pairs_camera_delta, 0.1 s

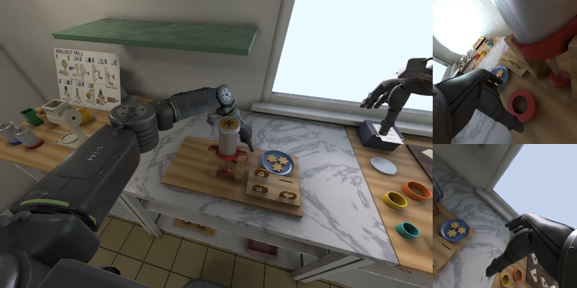R 344 -61 367, 0 70 72, 25 -69 68, 81, tips 13 -10 103, 18 89 104, 3 90 105, -11 90 102, -24 88 86. L 92 7 653, 0 70 72, -88 -34 34, 61, tips 13 10 103, 13 -89 104, 5 -37 62, -8 -34 55, -18 -33 50. Base. Head 14 46. Camera 1361, 0 -70 -72

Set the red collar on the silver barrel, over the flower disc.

R: position x=+0 y=+0 z=+0 | L: position x=+0 y=+6 z=+6 rotation rx=+0.1 ry=+0.0 rz=+0.0 grip=-1 thumb thumb_x=+0 thumb_y=+0 thumb_z=+1 index index_x=+0 index_y=+0 index_z=+1 middle middle_x=+0 middle_y=+0 middle_z=-1 ring ring_x=+0 ring_y=+0 ring_z=+0 little little_x=+0 little_y=+0 little_z=+1 | base forward=+0 left=+0 turn_left=+0.0
